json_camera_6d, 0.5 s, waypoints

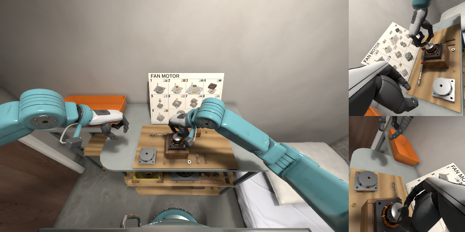R 15 79 510, -1 68 73, -70 -53 48, 0, tips 19 36 106, 20 54 108, 7 45 63. L -207 66 446, 0 68 73, -64 56 -52, 12, tips 15 -27 125, 15 -66 126, 6 -43 74. Base. Head 0 47. Camera 575, 0 -68 -73
{"right": {"position": [0.015, 0.079, 0.510], "rotation": [-0.715, 0.507, -0.481, -0.699, -0.526, 0.485], "gripper": 0.000, "thumb": [0.019, 0.036, 0.106], "index": [0.020, 0.054, 0.108], "middle": [0.007, 0.045, 0.063]}, "left": {"position": [-0.207, 0.066, 0.446], "rotation": [0.768, 0.467, -0.438, -0.641, 0.563, -0.522], "gripper": 0.012, "thumb": [0.015, -0.027, 0.125], "index": [0.015, -0.066, 0.126], "middle": [0.006, -0.043, 0.074]}, "base": [0.000, 0.000, 0.000], "head": [0.000, 0.823]}

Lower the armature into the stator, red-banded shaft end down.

{"right": {"position": [0.015, 0.087, 0.518], "rotation": [-0.715, 0.507, -0.481, -0.699, -0.525, 0.485], "gripper": 0.000, "thumb": [0.020, 0.045, 0.101], "index": [0.021, 0.046, 0.103], "middle": [0.007, 0.044, 0.064]}, "left": {"position": [-0.207, 0.067, 0.446], "rotation": [0.768, 0.467, -0.438, -0.641, 0.563, -0.522], "gripper": 0.013, "thumb": [0.015, -0.027, 0.125], "index": [0.015, -0.066, 0.126], "middle": [0.006, -0.043, 0.074]}, "base": [0.000, 0.000, 0.000], "head": [0.002, 0.824]}
